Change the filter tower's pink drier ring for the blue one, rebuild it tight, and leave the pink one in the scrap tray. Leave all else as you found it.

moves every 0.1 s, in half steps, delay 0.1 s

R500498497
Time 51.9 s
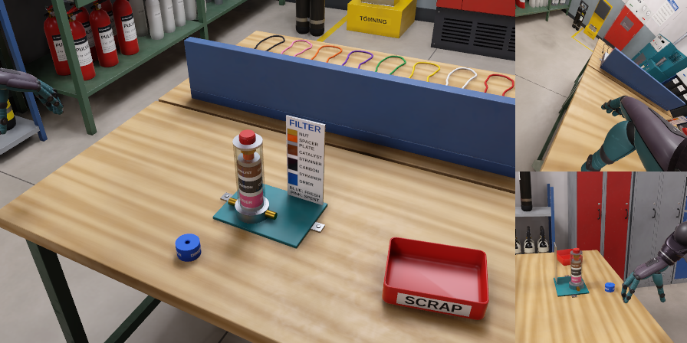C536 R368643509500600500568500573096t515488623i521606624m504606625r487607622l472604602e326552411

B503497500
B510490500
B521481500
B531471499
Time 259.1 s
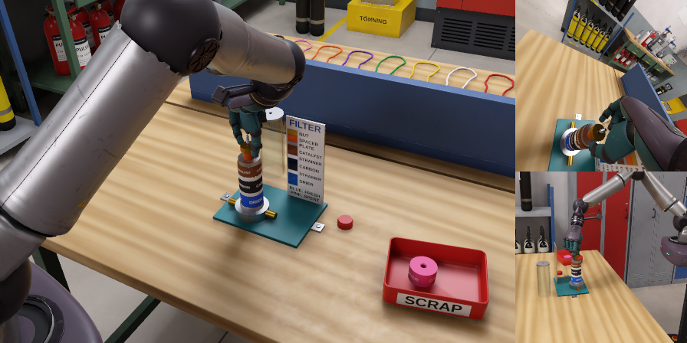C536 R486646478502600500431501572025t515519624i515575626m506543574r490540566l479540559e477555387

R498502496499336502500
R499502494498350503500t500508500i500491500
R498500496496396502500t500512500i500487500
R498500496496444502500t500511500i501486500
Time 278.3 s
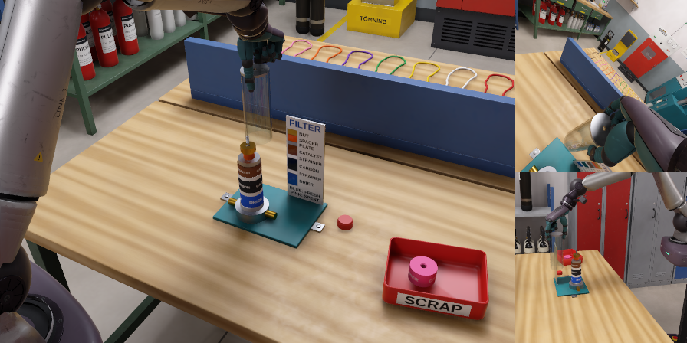C536 R491617499501600500530499595035t515513624i514580625m506545563r490542556l478542551e440537401

R483392427500540500500
R486408422500536500500
R487434420499530502500
R489460424497526500500
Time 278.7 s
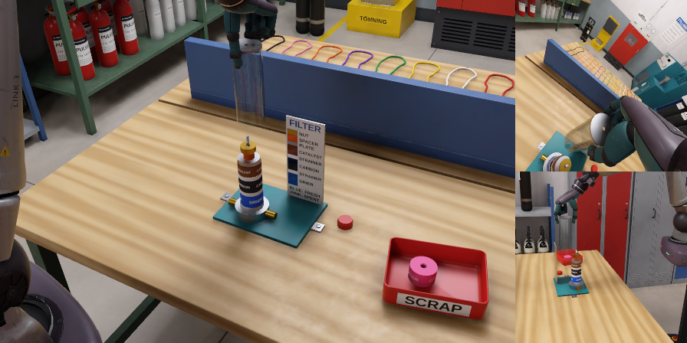C536 R488602487500600501549499587035t515513624i514580625m506545563r490542556l478542551e428529391

R490490434497520500500
R492514445498514499500
R495536462500510500500
R498550474
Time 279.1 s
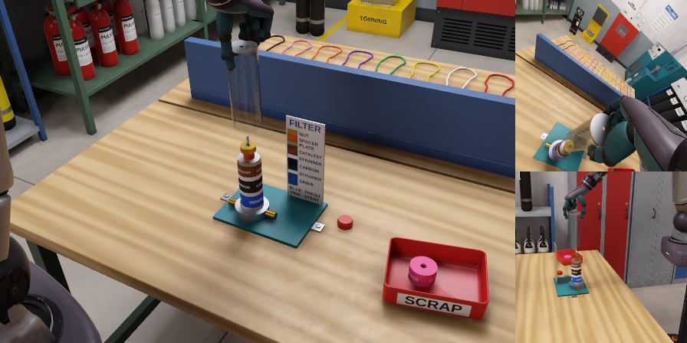C536 R487602478501600500557500582035t515513624i514580625m506545563r490542556l478542551e424526384

R498558486
R497558493
R498550499
R500542500
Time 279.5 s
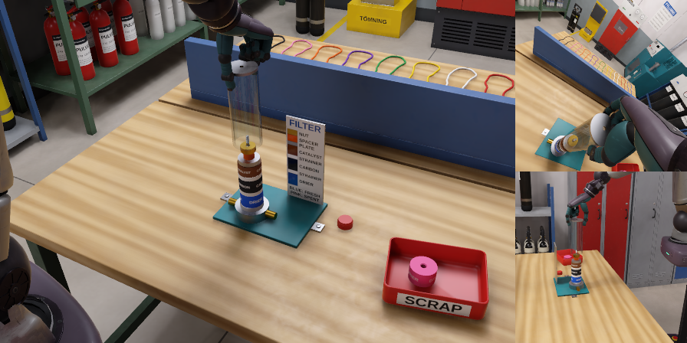C536 R486610476500600500558500582035t515513624i514580625m506545563r490542556l478542551e425526386

R500528500
R500518500
hold
hold
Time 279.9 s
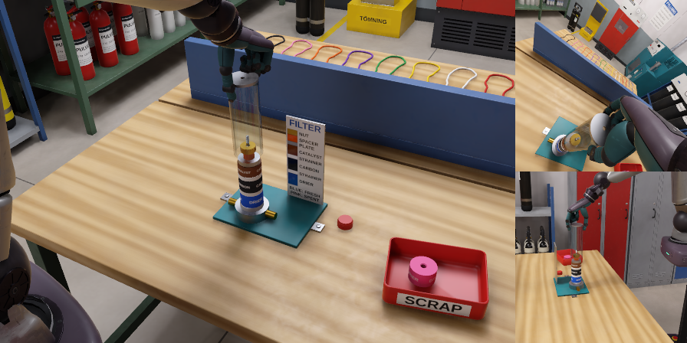C536 R486614476500600500558500582035t515513624i514580625m506545563r490542556l478542551e425527387

hold
hold
hold
R500504500
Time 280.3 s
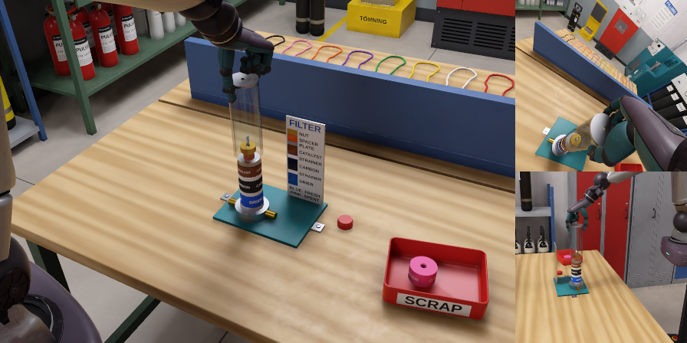C536 R486614476500600500558500582035t515513624i514580625m506545563r490542556l478542551e425527387

R500508500
R500514500
R500514500
R500514500
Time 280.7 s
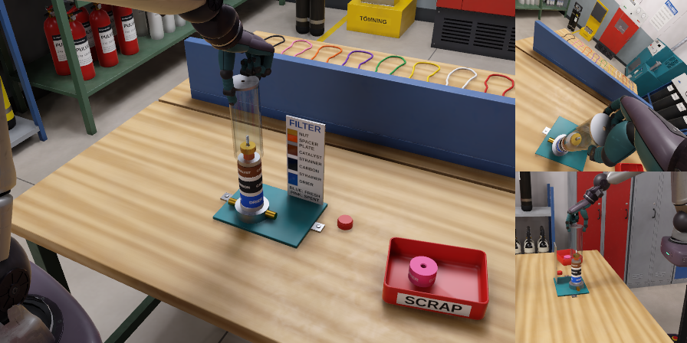C536 R487616476500600500558500582035t515513624i514580625m506545563r490542556l478542551e426527388

R500514500
R499514502
R499514502
R499514502
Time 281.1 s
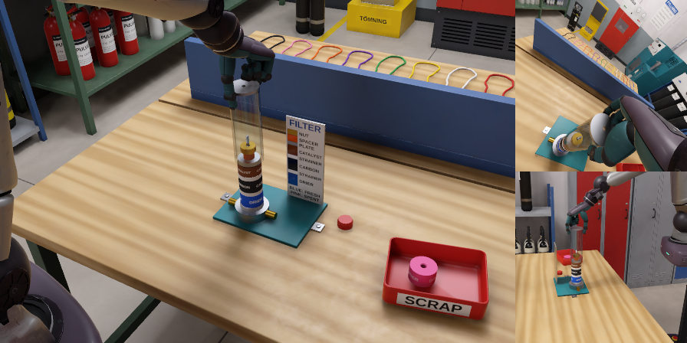C536 R487619477500600500558500582035t515513624i514580625m506545563r490542556l478542551e426528388

R500514500
hold
R498506499
hold
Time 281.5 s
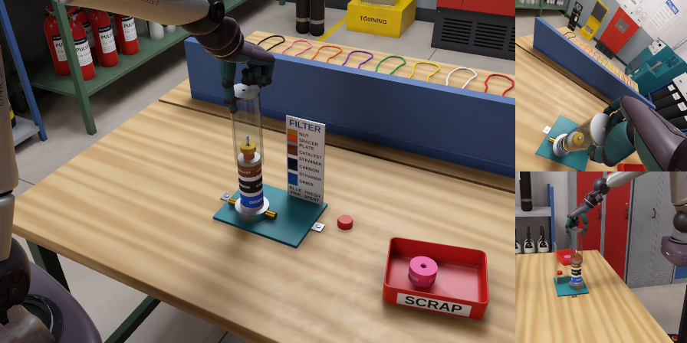C536 R487620477500600500558500582035t515513624i514580625m506545563r490542556l478542551e427528389

hold
hold
R500516500
R500534500
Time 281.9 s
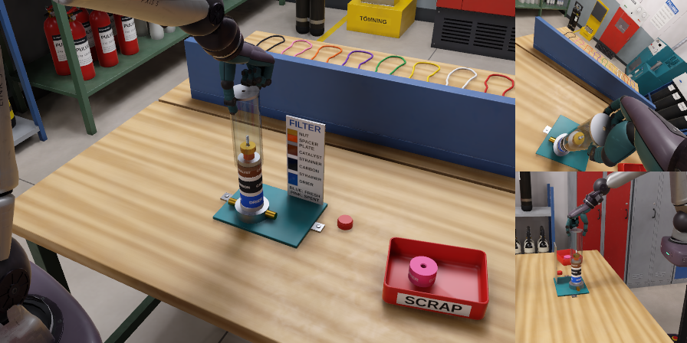C536 R487621476500600500558500582035t515513624i514580625m506545563r490542556l478542551e427528389

R500562500
R503580500
R503590500
R501590498
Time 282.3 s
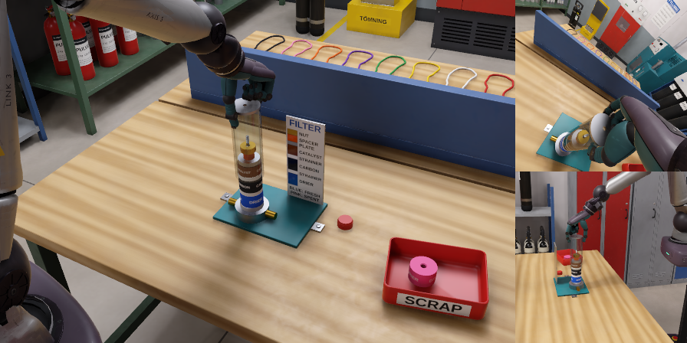C536 R487632476500600500558500582035t515513624i514580625m506545563r490542556l478542551e430530394

R500576500
R498560499
R500544500
R500534500
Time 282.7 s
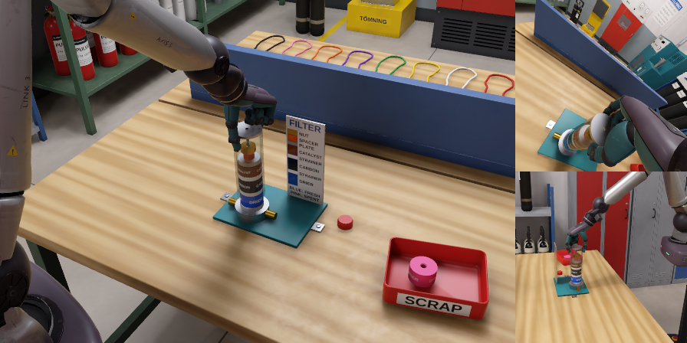C536 R487642476500600500558500582035t515513624i514580625m506545563r490542556l478542551e433534398

R500528500
R498526499
R498520499
hold
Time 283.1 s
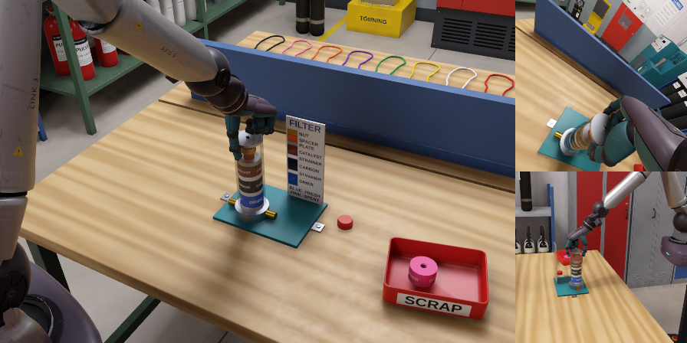C536 R487647476500600500558500582035t515513624i514580625m506545563r490542556l478542551e435535400

hold
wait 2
Rt500516498i502485498r500501500
R500500500
hold
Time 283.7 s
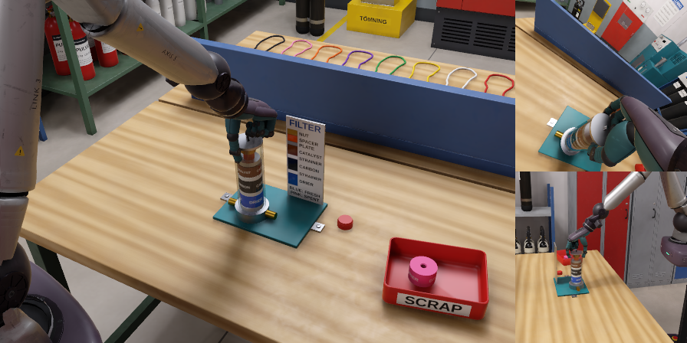C536 R487647476500600500558500582035t515513624i515580625m506545563r490543556l478542551e435535400

R502500501
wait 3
Rt500508500i500492500
Rt500501500i500500501
R500498500t500498500i500502500
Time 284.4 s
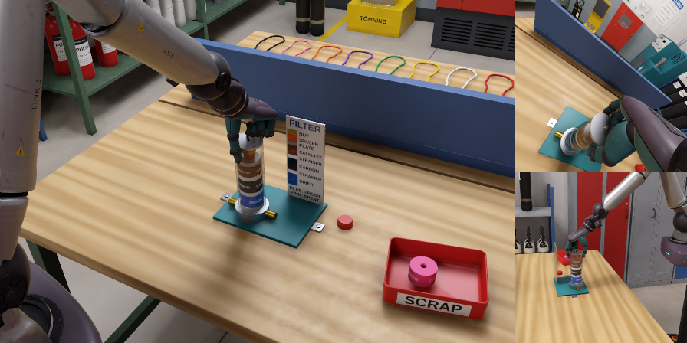C536 R487647477500600500558500582036t515511624i515581626m506545563r490543556l478542551e435535401

R500494500t500496500i500504500
R498476499t500491500i500509499m500499503r500499502l500499501
R498456499m500500506r500500504l501497503
R500440497t500496500m500499507r500499503l500499504
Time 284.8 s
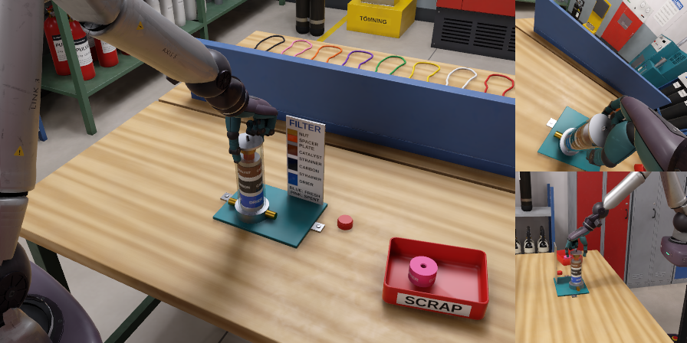C536 R487644477500600500558500581048t515504624i515589625m506544566r490542558l478541552e434534399

R503438495m500500506r500498506l500499503
R519452479m500500505l501499506
R539472461r500500503e514488466
R565496438500498500500m500500502r500500502e543494459
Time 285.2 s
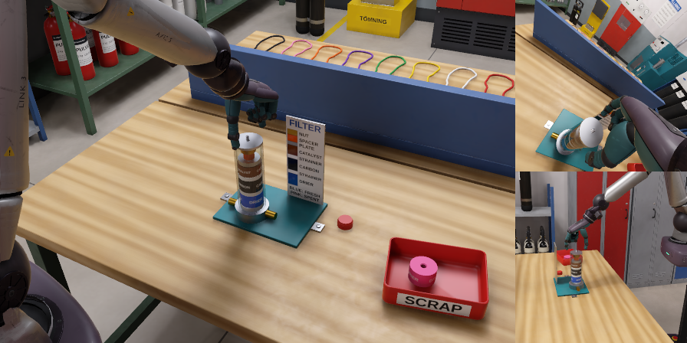C536 R489636474500600500558500581049t514503624i515590625m506544573r490541564l479539558e433531394

R584516425500496500500t501506500i500492500r500500502
R595536420500496500500t501512500i500486500m500500501r500499502
R600552423500496500500t500512500
R598572437500496500500t500509500i500495500
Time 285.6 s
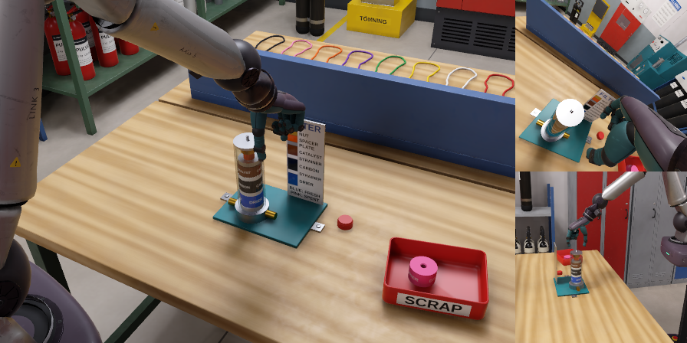C536 R503641462500600500556500583033t515513624i515578625m506544574r490540566l479539559e445532388

R598586451500496500500t500502500i500498500
R593600472500496500500t500502500
R589608491500494500500i500497500
R582612511t501507499i501492499m500500498r500501498l500501498
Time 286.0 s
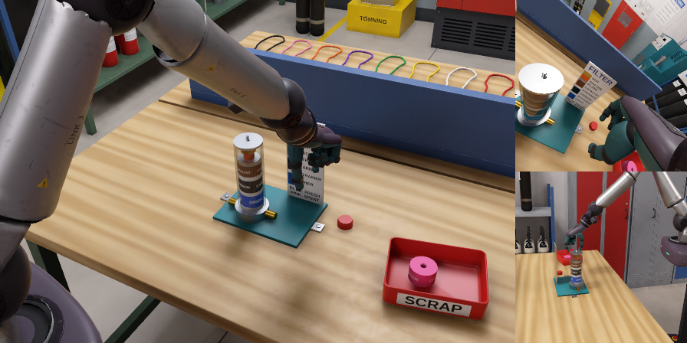C536 R518655456500600499554500584028t515517624i515576625m506544574r490540566l479539559e463542385

R580612529501496498500t500503500i500497500m500500499r499500500l500501500
R575606543501496498500t500499500i500503500m500500501r500500501l500500501
R569598548i499505501m500500501
R552580541
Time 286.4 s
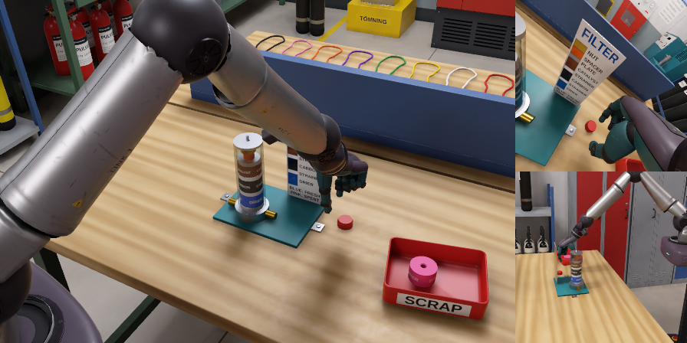C536 R530672462500600500552500585027t515518624i515575625m506544574r490540566l479539560e478557389

R534560531
R518538520
R508522510
R503512507
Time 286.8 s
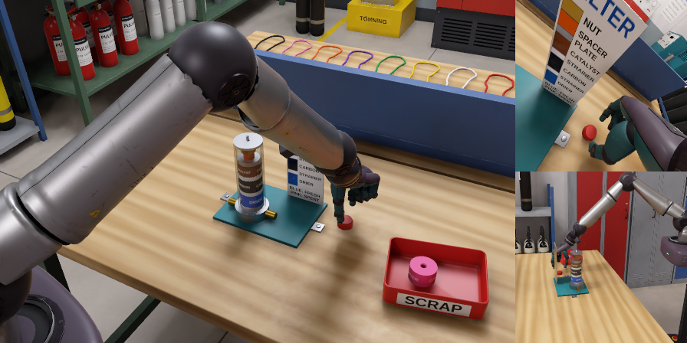C536 R535680466500600500552500585028t515517624i515576626m506544574r490540566l479539560e482566393

R500506503500498500500
R499502502
hold
hold
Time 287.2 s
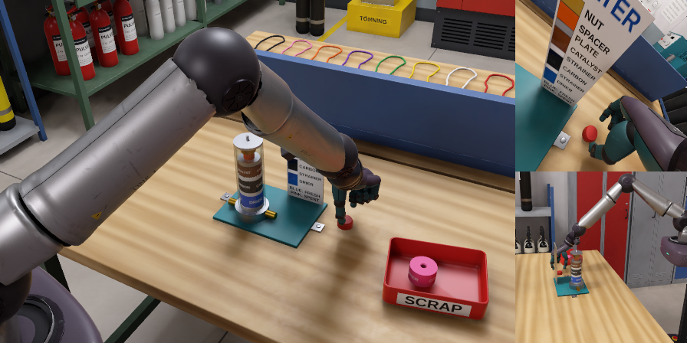C536 R535681466500600500551500586028t515517624i515576626m506544574r490540566l479539560e483567393

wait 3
R496498499
hold
hold
R497498500
hold
hold
R497512500
R497526500
R496534499
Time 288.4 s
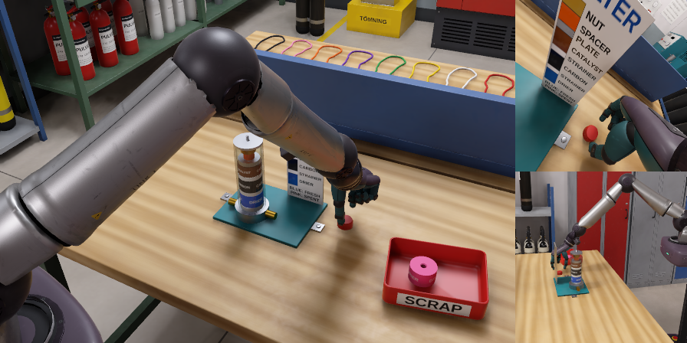C536 R535681466500600500551500586028t515517624i515576626m506544574r490540566l479539560e483568393

R496532499
R497522500
R497514500
hold
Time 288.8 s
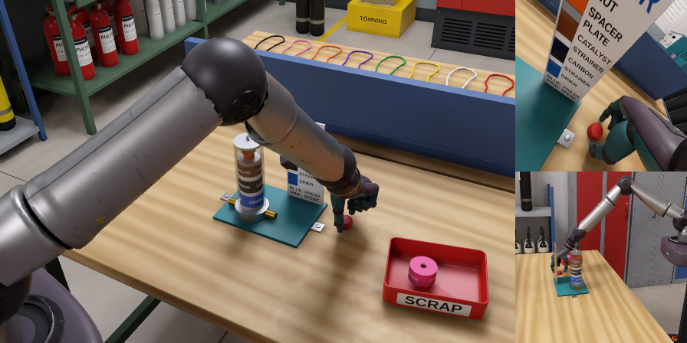C536 R535686466500600500551500586028t515517624i515576626m506544574r490540566l479539560e485571393

hold
R497500500
Rt500507500i500493500
Rt500513500i500487500
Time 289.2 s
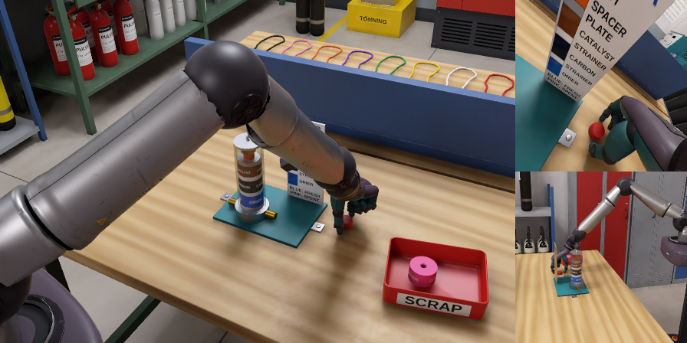C536 R535687466500600500551500586026t515519624i515575626m506544574r490540566l479539560e485571393

Rt500512500i501487500
Rt500511500i500493500
Rt501502499i501494498r500500499l500500499
Rt501510497i502487496m500500497r500500497l500500498
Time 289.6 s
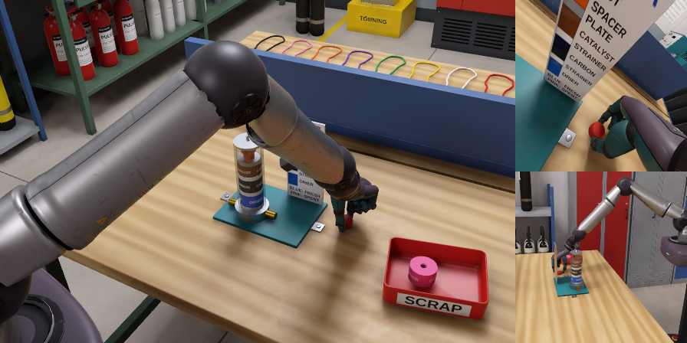C536 R535687466500600500551500586014t515526625i515568626m506544574r490540566l479539560e485571393

Rt502517494i503479493l501500497
Rt502520494m500500497r500500497
Rt501521494i503480494m500500497r500500497l501501497
Ri503480493m500500497r500500497
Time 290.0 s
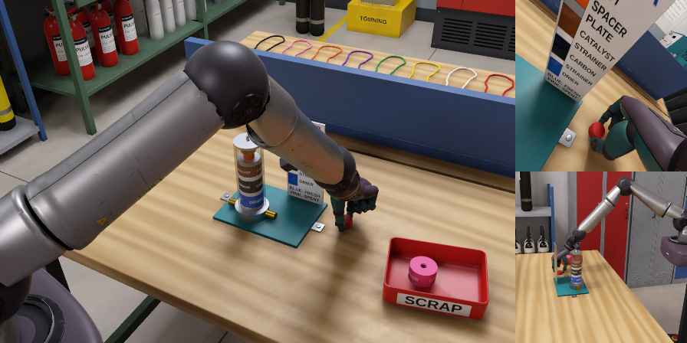C536 R535687466500600500551500586013t515527624i515566625m506544570r490540562l479539556e485571393

Rm500500497r500500497l500500498
Rt502520494m500500497r500500497l500500498
hold
Rm500500497r500501497l500501498
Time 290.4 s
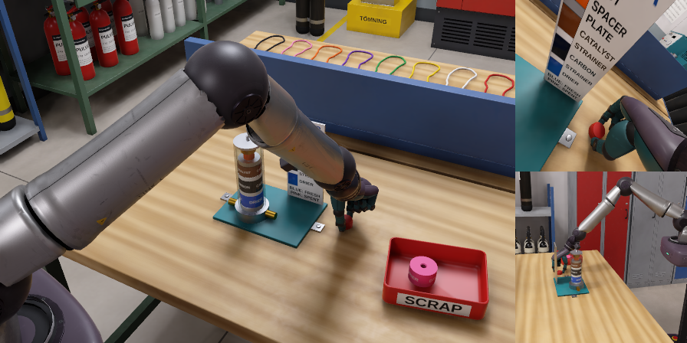C536 R535687466500600500551500586013t515527624i515565625m507544566r491540559l479540553e485571393

hold
R497496500m500500497l500501498
R497482498m500501498r499501499
R493466493
R482444480
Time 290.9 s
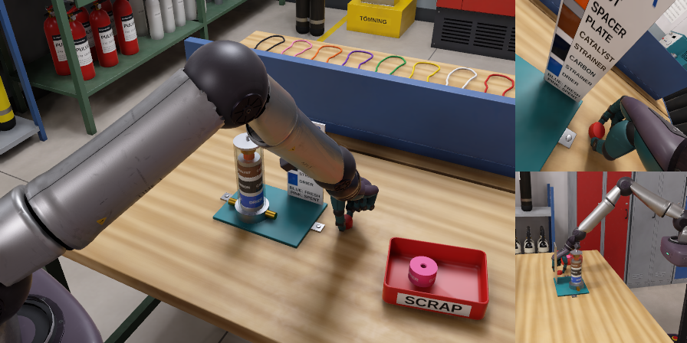C536 R535686466500600500551500586014t515527624i515565625m507544563r490541557l479541551e484570393

R472428466500498500500r500502499l500501500
R459408457500482500500
R450394453500462500500
R443384460500434500500
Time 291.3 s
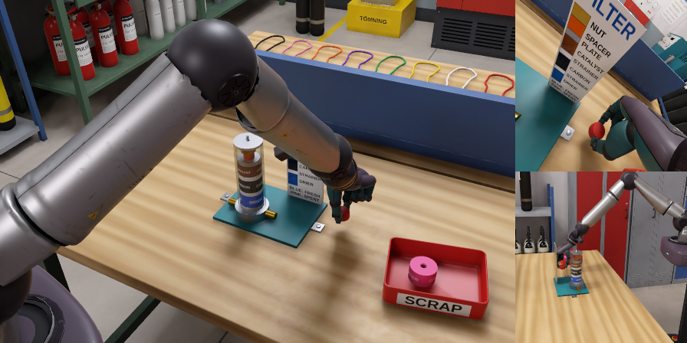C536 R530675461500600500548500588014t515527624i515565625m507545563r490543556l478542551e481559384

R439378472500412500500e505464389
R438378488500394500500
R437380503500386500500
R439388518500380500500
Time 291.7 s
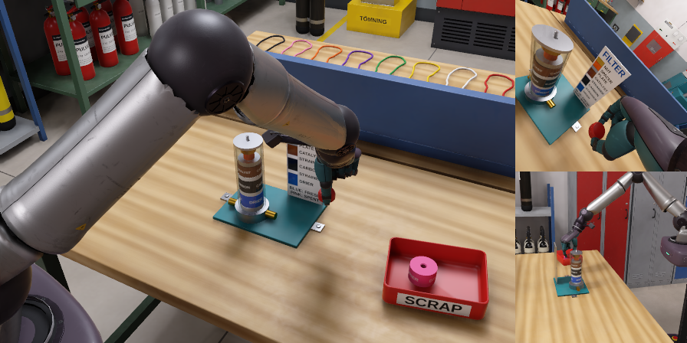C536 R521656457501600500505500600014t515527624i515565625m507545563r490543556l478542551e482554369

R438396530500380500500
R434406542499378502500
R427416552499378502500
R418430562499378502500
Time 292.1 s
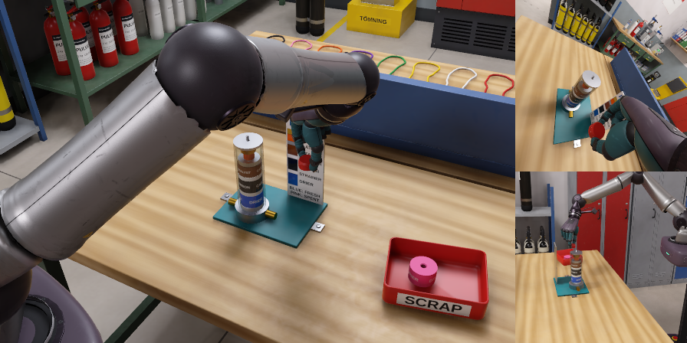C536 R512641462501600500444501583014t515527624i515565625m507545563r490543556l478542551e485559373

R409446568499380502500
R399468568499386502500
R393490562499398502500
R406506547499420502500
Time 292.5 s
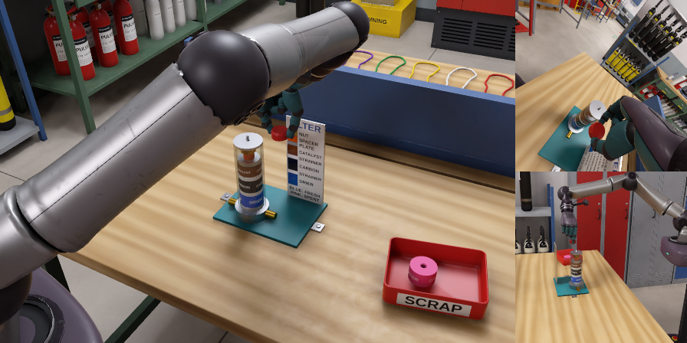C536 R498633472501600501406501534014t515527624i515565625m507545563r490543556l478542551e484568392

R426514529497444500500
R452514516497468500500
R473508508500482500500
R486504502500492500500
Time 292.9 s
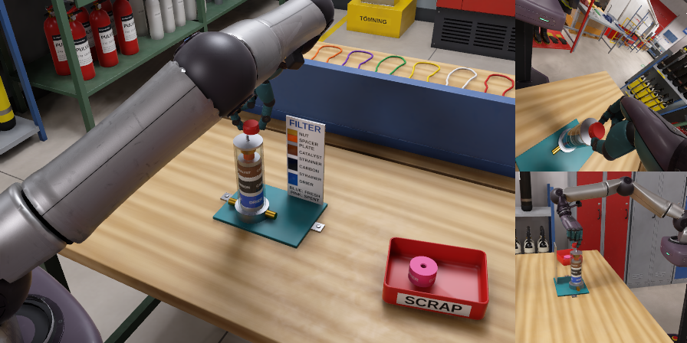C536 R487634477500600500400500504014t515527624i515565625m507545563r490543556l478542551e481571400

hold
hold
R497500500
hold
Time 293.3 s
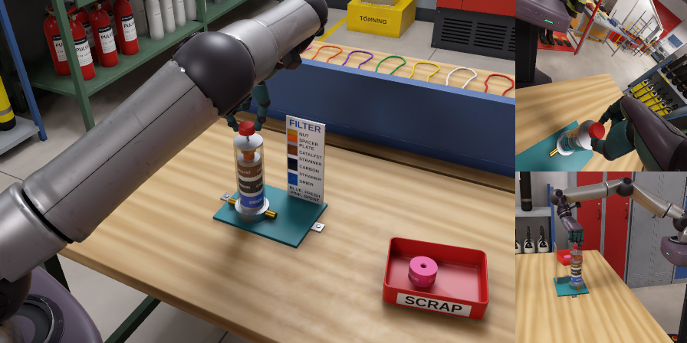C536 R486635477500600500400500501014t515527624i515565625m507545563r490543556l478542551e481571400

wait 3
R498504499
R498508499
R498512499
R498512499
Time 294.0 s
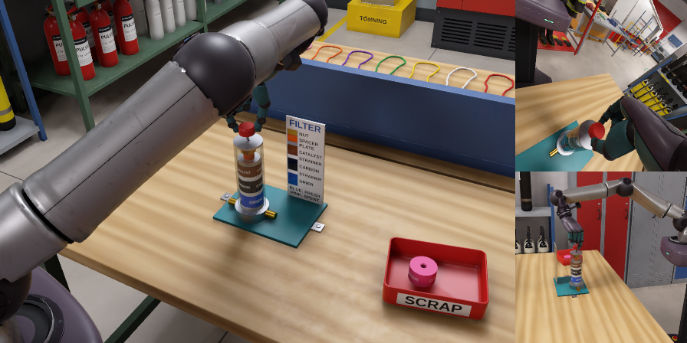C536 R486636477500600500400500502014t515527624i515565625m507545563r490543556l478542551e481571400

R498512499
R498512499
R498512499
R498512499
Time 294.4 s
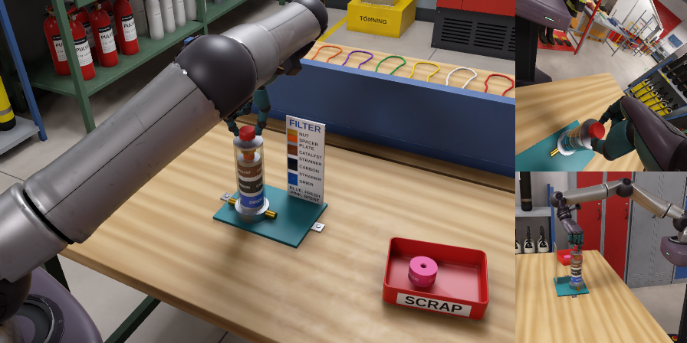C536 R486638477500600500400500502014t515527624i515565625m507545563r490543556l478542551e481572400

hold
hold
hold
R498502499500546500500
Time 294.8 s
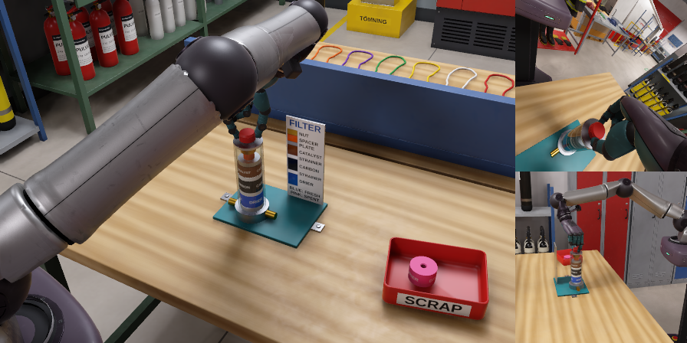C536 R486639477500600500400500502014t515527624i515565625m507545563r490543556l478542551e482572400

R500502500501594498500
R500502500501634498500
R501502498500650500500
R501502498502656501500
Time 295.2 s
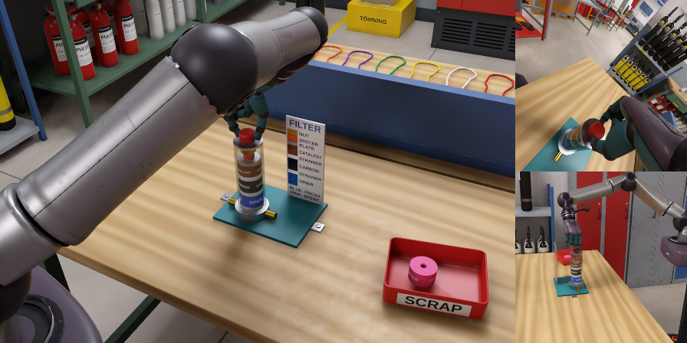C536 R487639477501600499416501554014t515526624i515565625m507545563r490543556l478542551e481561387

R500502497502658501500i503482495
R500502497503658500500
R500504497501654498500
R500504497501638498500
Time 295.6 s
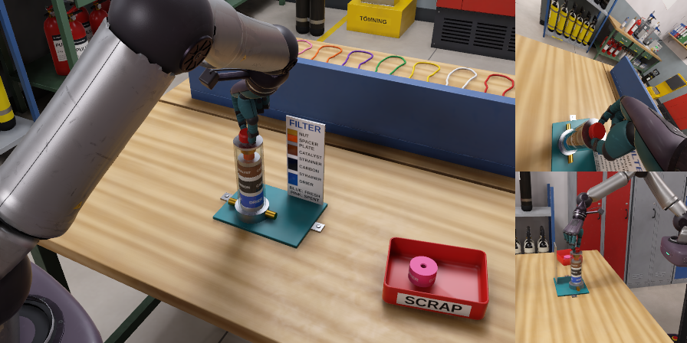C536 R487639477500600498484502599014t513526624i515565625m507545563r490543556l478542551e467543380

R500502497503618500500
R500502497504602498500t506521494i503481494e353452568
R498502496501594498500e356470573
R497502498501590498500e357486578
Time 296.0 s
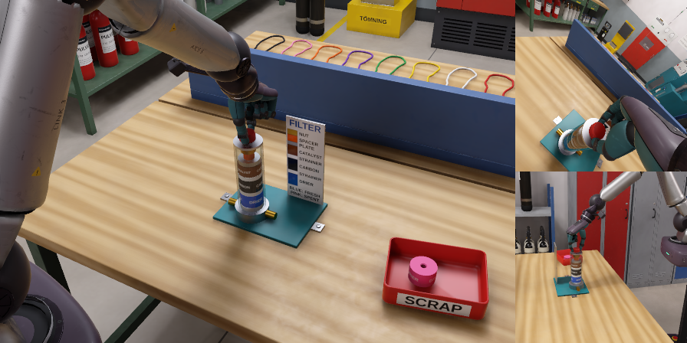C536 R487639476499600500543500590014t515527624i515565625m507545563r490543556l478542551e444533390

R496502499498588499500e363500577
R496502499498588499500
R496502499498598499500e367528585
R496502499498610496500
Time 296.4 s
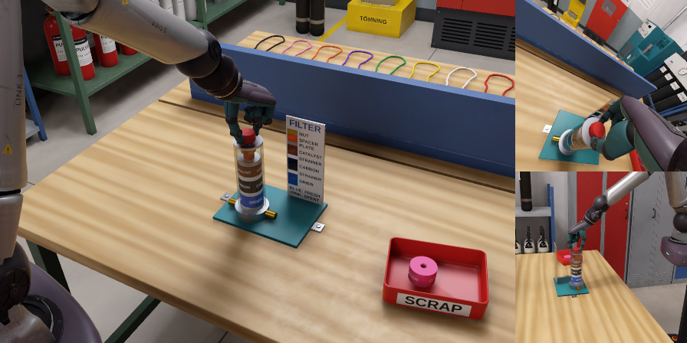C536 R487639476498600501580501560013t516527624i515566626m507545563r490543556l478542551e424534401

R497502500498622496500
R496500502498636496500
R496500502497648498500t501520494
R496500502497654498500
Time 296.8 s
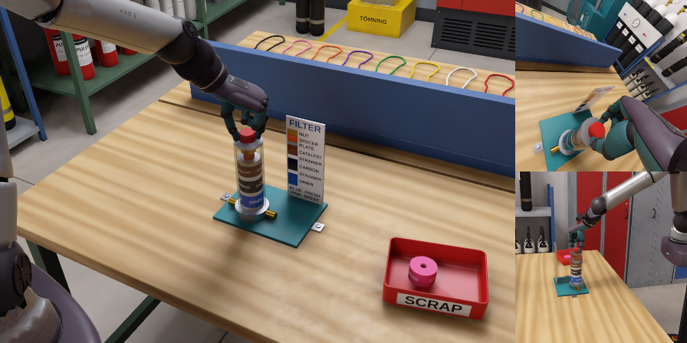C536 R487639476499600501600501495014t516526624i515565625m507545563r490543556l478542551e408544416

R493502503497656498500
R493502503497656500500
R493502503497636500500
R494502501496592502500
